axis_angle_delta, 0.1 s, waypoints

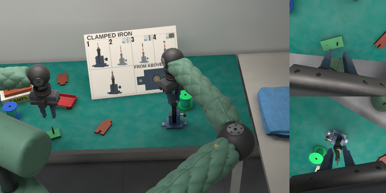R 888 62 944, 0 0 -100, -96 27 0, 27. L 551 456 925, 0 0 -100, 49 -87 0, 30. Base. Camera -296 -757 2228, 58 48 -66, 59 -80 -6

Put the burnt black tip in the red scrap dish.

right position: 0.0 -0.1 0.0; rotation: 0.00 0.00 1.00 39.1
left position: 0.0 0.0 0.0; rotation: 0.05 -0.40 -0.92 0.4
base: 0.0 0.0 0.0
